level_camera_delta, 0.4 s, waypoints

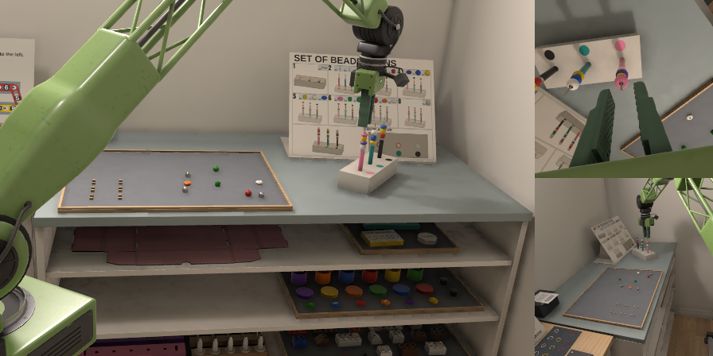R 264 420 1517, 0 100 0, -39 0 -92, 24. Base. Camera 579, 3 35 94, 100 -8 0

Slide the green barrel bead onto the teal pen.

R420487483 B500500500
